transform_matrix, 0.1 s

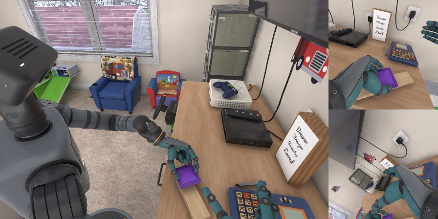R 372 -373 204, 54 84 0, 84 -54 7, 96, tips 15 -12 123, 21 106 124, 4 106 125, -13 107 122, -28 104 102. L 388 -213 57, -18 -70 -69, -96 27 -1, 36, tips 15 -12 125, 15 -82 126, 6 -45 63, -10 -42 56, -22 -42 51. Camera 153 -441 548, 45 67 -58, 82 -57 -2
right matrix: -0.056 0.842 0.537 0.372 0.040 -0.536 0.843 -0.373 0.998 0.068 -0.003 0.204; gripper: 0.096; thumb: 0.015 -0.012 0.123; index: 0.021 0.106 0.124; middle: 0.004 0.106 0.125; ring: -0.013 0.107 0.122; little: -0.028 0.104 0.102
left matrix: -0.192 -0.964 -0.184 0.388 -0.665 0.265 -0.698 -0.213 0.721 -0.012 -0.692 0.057; gripper: 0.036; thumb: 0.015 -0.012 0.125; index: 0.015 -0.082 0.126; middle: 0.006 -0.045 0.063; ring: -0.010 -0.042 0.056; little: -0.022 -0.042 0.051

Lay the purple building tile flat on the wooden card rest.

right matrix: -0.057 0.841 0.537 0.372 0.041 -0.536 0.843 -0.372 0.998 0.070 -0.004 0.204
left matrix: -0.197 -0.962 -0.190 0.382 -0.664 0.274 -0.695 -0.219 0.721 -0.011 -0.693 0.051; gripper: 0.021; thumb: 0.016 -0.023 0.124; index: 0.016 -0.071 0.125; ring: -0.011 -0.042 0.056
